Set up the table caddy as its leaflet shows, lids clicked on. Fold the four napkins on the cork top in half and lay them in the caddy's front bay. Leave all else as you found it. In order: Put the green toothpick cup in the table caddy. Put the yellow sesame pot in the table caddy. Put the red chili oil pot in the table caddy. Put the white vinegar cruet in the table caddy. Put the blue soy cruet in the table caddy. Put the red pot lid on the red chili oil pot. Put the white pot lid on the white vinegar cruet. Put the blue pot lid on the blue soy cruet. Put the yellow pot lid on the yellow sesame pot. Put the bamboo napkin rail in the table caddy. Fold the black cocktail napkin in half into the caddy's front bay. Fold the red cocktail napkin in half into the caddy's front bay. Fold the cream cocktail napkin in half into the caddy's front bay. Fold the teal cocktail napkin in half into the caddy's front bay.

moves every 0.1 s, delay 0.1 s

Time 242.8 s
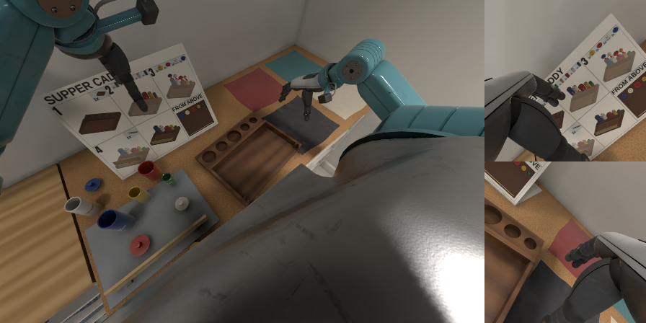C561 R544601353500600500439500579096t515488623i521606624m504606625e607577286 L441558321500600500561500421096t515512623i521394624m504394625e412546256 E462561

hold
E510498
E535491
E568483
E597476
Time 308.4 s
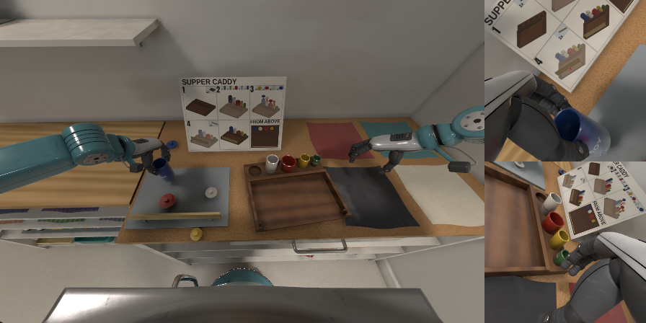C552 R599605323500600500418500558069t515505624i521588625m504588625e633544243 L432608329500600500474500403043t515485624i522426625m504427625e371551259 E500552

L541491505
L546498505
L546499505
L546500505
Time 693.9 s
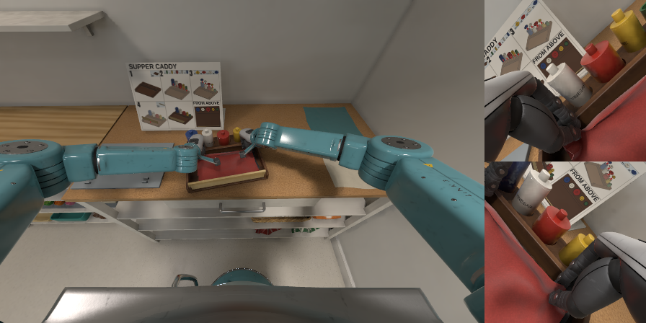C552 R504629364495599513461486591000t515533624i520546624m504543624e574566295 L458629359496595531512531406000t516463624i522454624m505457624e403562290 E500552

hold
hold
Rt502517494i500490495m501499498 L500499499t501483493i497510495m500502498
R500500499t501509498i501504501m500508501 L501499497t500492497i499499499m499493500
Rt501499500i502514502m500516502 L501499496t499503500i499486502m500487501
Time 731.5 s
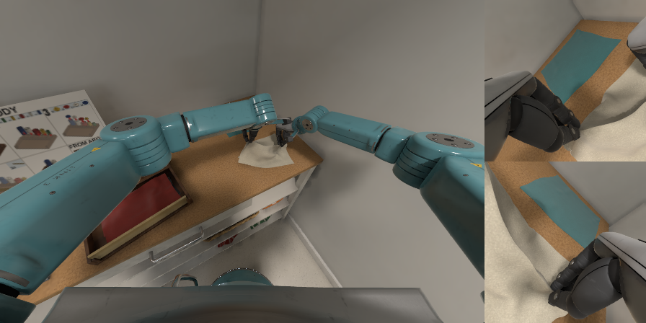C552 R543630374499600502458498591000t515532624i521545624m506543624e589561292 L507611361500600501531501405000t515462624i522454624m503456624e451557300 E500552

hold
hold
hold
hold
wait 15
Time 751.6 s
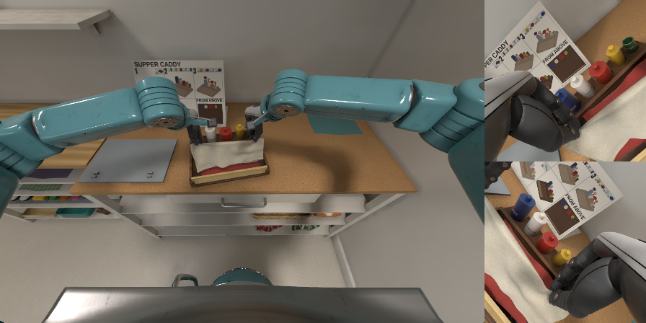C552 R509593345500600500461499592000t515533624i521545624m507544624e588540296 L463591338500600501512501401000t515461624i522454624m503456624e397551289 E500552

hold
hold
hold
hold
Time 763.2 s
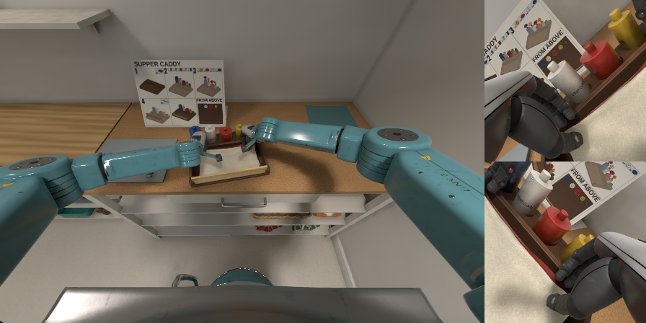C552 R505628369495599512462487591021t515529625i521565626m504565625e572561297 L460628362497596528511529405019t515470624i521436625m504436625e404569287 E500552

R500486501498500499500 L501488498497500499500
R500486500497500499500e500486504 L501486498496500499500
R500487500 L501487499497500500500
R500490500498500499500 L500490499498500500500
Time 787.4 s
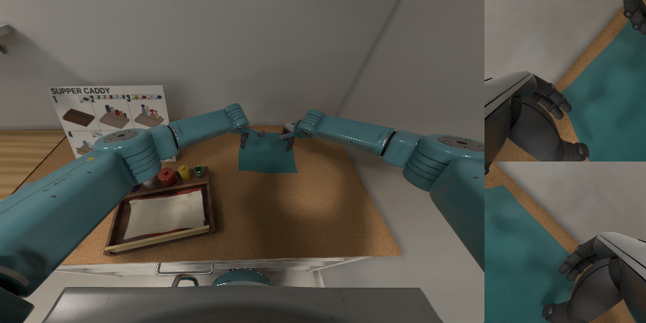C552 R549629371500600502499498600046t515516624i521578625m504577625e593561290 L502625371500600500485500401048t515485624i521422625m504422625e444564299 E500552

hold
R500501500 L501502500
R501503500500501500500 L501505501
R502505499e500499501 L502508502
R503507499 L503509503500501500500
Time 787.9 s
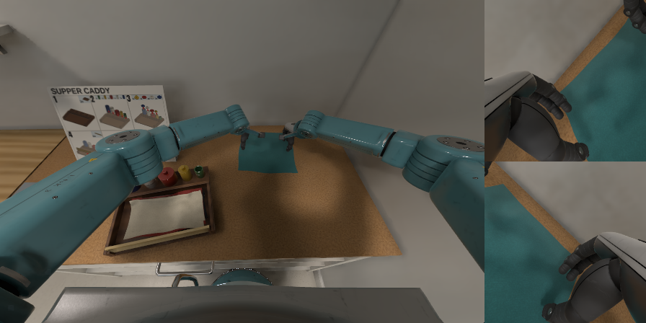C552 R550630371500600502499498600046t515516624i521578625m504577625e593561290 L502627371500600500485500401048t515485624i521422625m504422625e445564298 E500552

R504508499500501500500 L503512504
R504510499 L504514504
R503511500500501500500 L503515504501501500500
R501511500 L503515503
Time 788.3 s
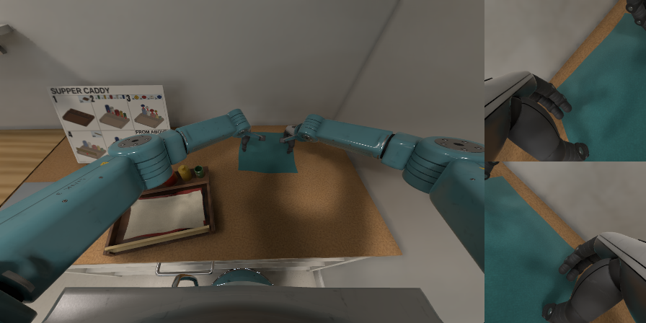C552 R551634371500600502500498600046t515516624i521578625m504577625e593562290 L504632373500600500484500401048t515485624i521422625m504422625e449566297 E500552

R500510500 L501513502
R500507500 L501510500
R500505500 L500507500
R500503500 L500505500
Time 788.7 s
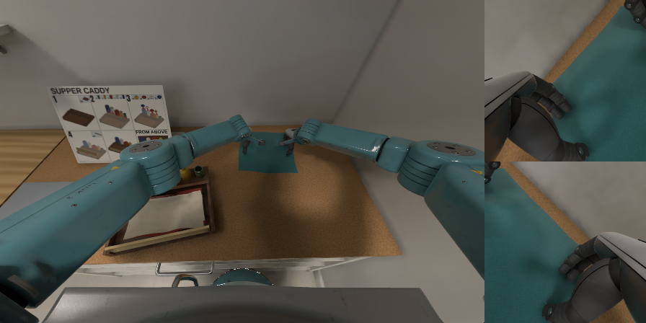C552 R551637371500600502501498600047t515516624i521578625m504577625e591564290 L504637373500600501483501401048t515485624i521422625m504422625e454568295 E500552

R500503499
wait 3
Rt501500501
L500502500t501499501
hold
hold
Rt501505500i500495500m500495500 Lt500495500i500505500m500505500
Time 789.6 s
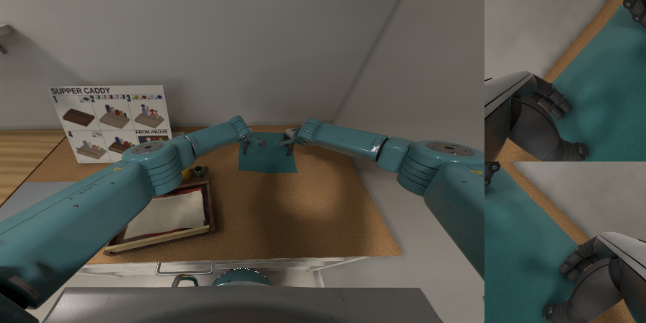C552 R551637371500600502501498600046t515517625i521578625m504577625e591564290 L504637373500600501483501401048t515485625i521422625m504422625e455568295 E500552

Lt500494500
Rt501506500i500495500m500495500 Lm500505500
Ri500495500m500495500 Li500504500m500505500
Rt501506499i500495500m500495500 Lt501494499i500504500m500505500
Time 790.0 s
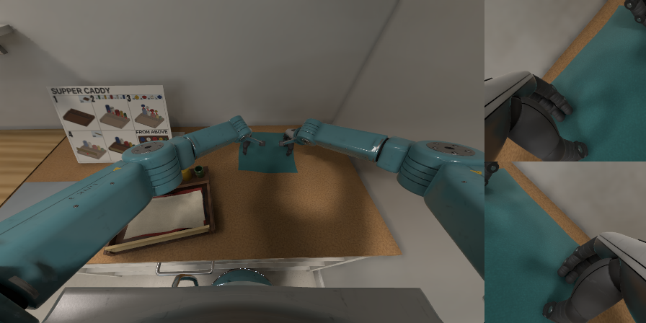C552 R551637371500600502501498600039t515518625i521572625m504572625e591564290 L504637373500600501483501401042t514483625i521427625m504427625e455568296 E500552

Rt501507499i500495500m500495500 Lt501493499i500504500m500505500
Rt501502499i500495500m500495500 Li500504500m500505500
Ri500495500m500495500 Lt501494500i500504500m500505500
Ri500495500m500495500 Lt501494500i500504500m500505500
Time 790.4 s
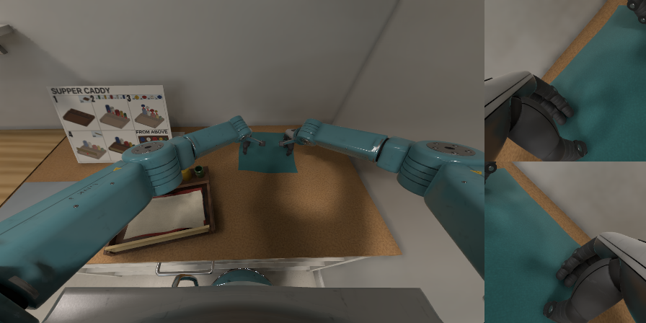C552 R551637371500600502501498600032t515519624i521566625m504566625e591564290 L504637373500600501483501401034t514482625i521432625m504433625e455568295 E500552

Rt500501500i500495500m500495500 Lt501493500i500504500m500505500
Ri500495500m500495500 Lt501492499i500504500m500505500
Ri500495500m500495500 L499503502t501491499i500504500m500505500
Ri500495500m500495500 Li500504500m500505500
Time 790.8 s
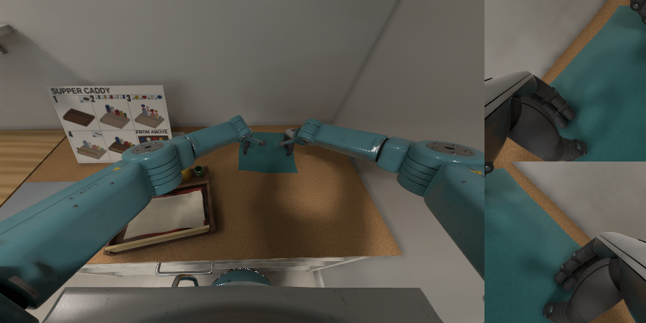C552 R551637371500600502501498600026t515518624i521559626m504559625e591564290 L504637373500600501483501401027t514480625i521437625m504440625e455568295 E500552

Ri500495500m500495500 Li500504500m500505500
Ri500494500m500495500 Lt501492500i500505500m500505500
Ri500494500m500495500 Lt501491500i500505500m500505500
Ri500494499m500495500 Lt501490499i500505500m500505500
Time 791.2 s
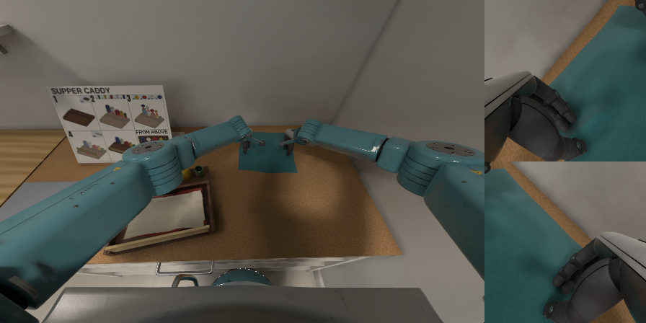C552 R551637371500600502501498600021t514518624i521554626m504553625e591564290 L504637373500600501483501401021t514480625i521442625m504445625e455568295 E500552

Ri500493498m500495500 Lt501488499i500505500m500505500
Rt501505500i500497499m500499500 Lt501487499i500505500m500505500
Rt502519497i499491496m500496497 Li500505500m500504500
Rt503532491i498484492m500492494 Lt501487499i500506499
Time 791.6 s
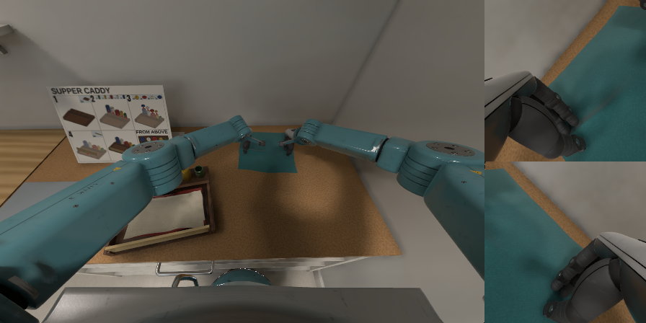C552 R551637371500600502501498600015t515518625i521548625m504549626e591564290 L504637373500600501483501401011t514476626i521448626m504451626e455568296 E500552

Rt504540485i497479488m501489493 Lt501488499
Rt503529488m501491496 Lt501487499
Rt501496503i501506503m500505505 Lt501485498
Rt501499503i501504502m500505505 Lt501485498
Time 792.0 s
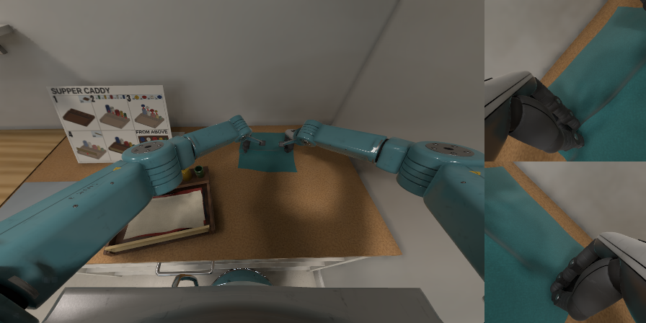C552 R551638371500600502501498600000t514536622i521543623m504543622e591565290 L504637373500600500483501401002t514470627i521453625m504453626e455568296 E500552

Rt501502502 Lt501485498
Rt501504501m500501501 Lt501486498
Rt501505501 Lt501486498
R500501501t501505500 L500501501500500500500t501486496i499504498m500502498
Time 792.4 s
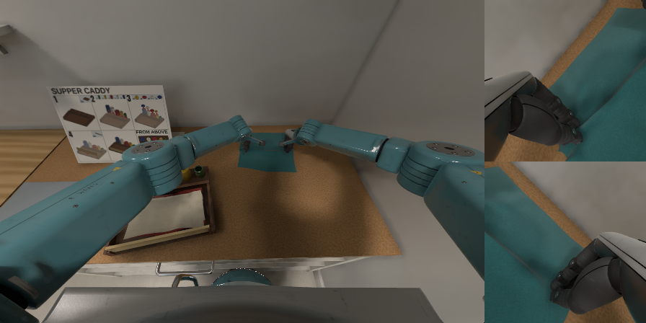C552 R551637371500600502501498600000t514536624i522547625m504546625e591564290 L504637373500600501483501401000t514466627i522452625m504452626e455568296 E500552

Rt501507500
Rt501508500 Lt501486496i499505498
Rt501509499 Lm501503499
Rt501512497i499496499m500498499
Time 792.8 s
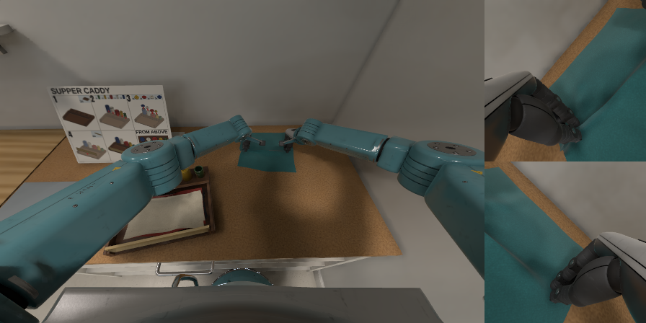C552 R551637371500600502501498600000t514538626i522548625m504547626e592564290 L504637373500600501483501401000t515464626i521451625m504452625e455568295 E500552

Rt503523490i498487494m501494496 Lt502473491i498514494m501508497
Rt505534483i496479489m501489493 Lt504460483i497522489m501512494
Rt506538479i497475486m501487492 Lt505455478i496525486m501514492
hold
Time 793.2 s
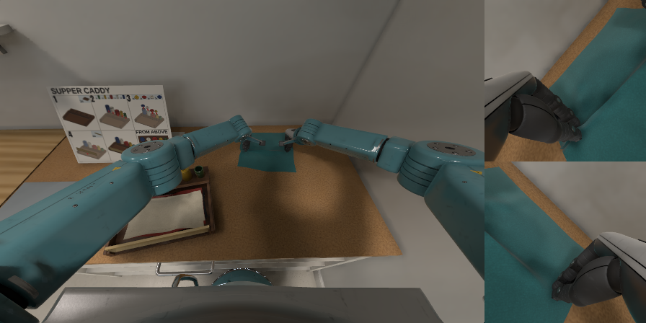C552 R551637371500600502501498600000t513541625i520547625m505546625e592564290 L504637373500600501483501401000t515463627i522451625m504453626e455568295 E500552

Ri497477487
Rm501489493 Li496525486
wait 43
Rt506533483i497479489m501489494 L500500501t504458480i496524487m501512492
R500500501t506531484i497481489m501490494 L500498500t504460482i496522488m501511493
R500498501t506530485i497481490 L500496500t504461483i497522489
R500497500t505529486i497482491m501491495 L500494500t504462483i496521489m501510494
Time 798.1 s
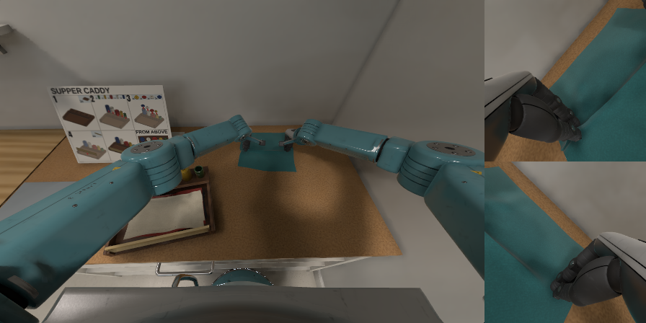C552 R551637371500600502501498600000t513543624i521546624m504546625e591564290 L504637373500600501483501401000t515463627i522451625m504453626e454568295 E500552

R500497500t505528486 Lt503463484
Rt505528487i497483491 Lt504464484i497520490
L501500500t503464485m500510494
Rt505527487m501491495
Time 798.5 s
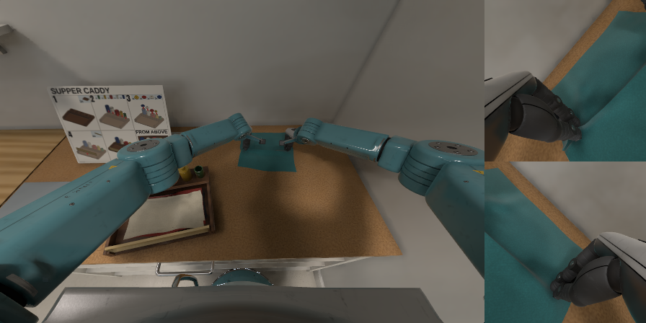C552 R551636371500600502501498600000t513543624i521546624m504546625e592564290 L504635373500600501483501401000t515463627i522451625m505453626e453568296 E500552

Lt503465485
hold
Lm498510494
Ri497483492 L500500500
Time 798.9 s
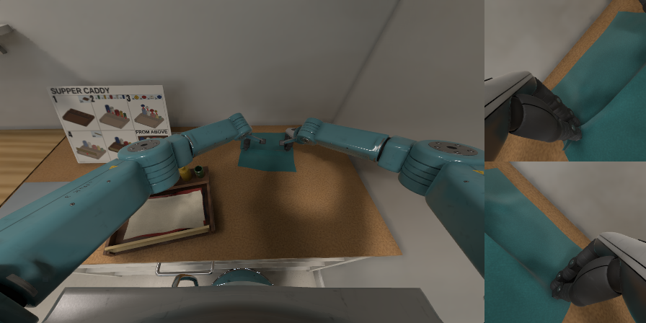C552 R551636371500600502501498600000t514542625i522547624m506547626e592564290 L505635373500600501483501401000t516463627i522451625m507453626e453568296 E500552

R500498500t503518492i498492496m498497497 L500496500
R500495500t501497499i501509501m498512500 L500492500
R500494500t501481500i502524501m498525500 L500489500
R500494500t501478501i501522501m500520501 L500490500
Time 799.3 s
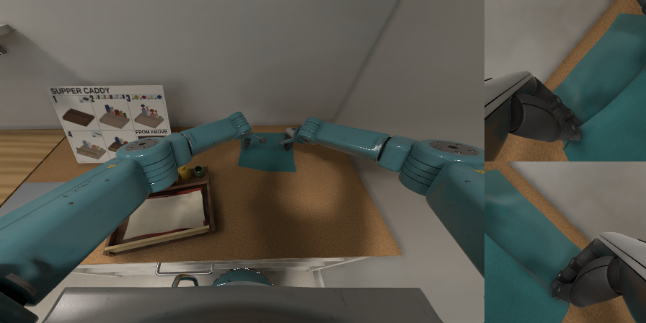C552 R551635371500600502501498600000t514541624i522551625m504552625e592563290 L505633373500600501483501401000t516463627i522451625m508452626e452567297 E500552

R500495500i499518500m500515500 L499491500
R500496500t500491500m500508500 L500493500
R500497500 L500495500
Rm500502500 L500497499
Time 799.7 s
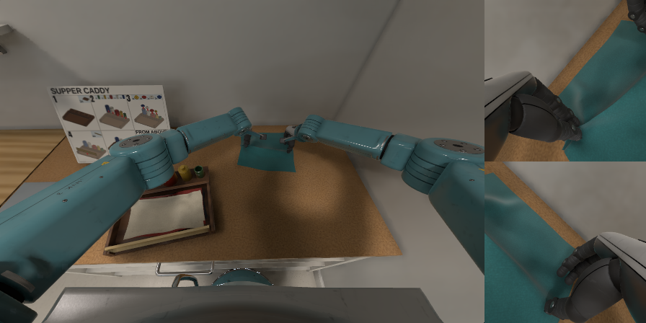C552 R551633371500600502501498600036t515521625i521572626m504572625e593562290 L505629373500600501483501401000t516463627i522451625m508452626e450566297 E500552

Ri500501500
hold
hold
hold
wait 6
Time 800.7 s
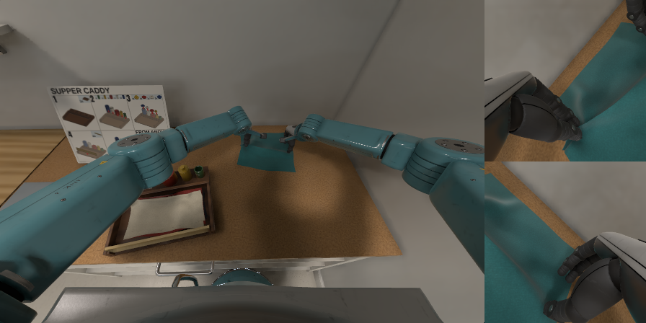C552 R551633371500600502501498600039t515520625i521574625m504574625e593562290 L505629373500600501483501401000t516463627i522451625m508452626e450565297 E500552

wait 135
R500499500 L500497500
R499497500 L500493499t502466486i497519491
R499496500 L501488498m497509495
R498495500 L501484498t502467486
R497494500499499500500 L501479497
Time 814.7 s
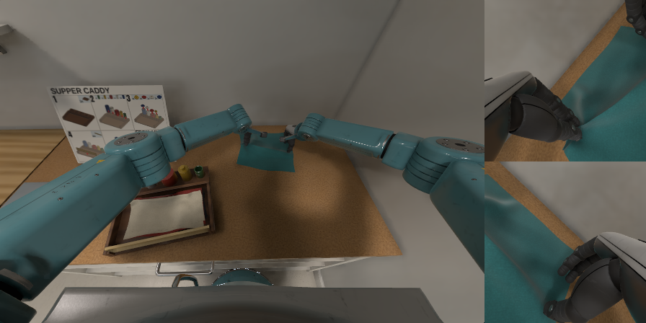C552 R551632371500600502501498600039t515520625i521574625m504574625e593562290 L505625372500600501483501401000t515463627i522450625m504453626e448564298 E500552

R496493500 L501476497t503467487
R496492500 L501476497t503468487i497519491
R496492500500499501500 L501476496e493486505
R498494500 L501479496
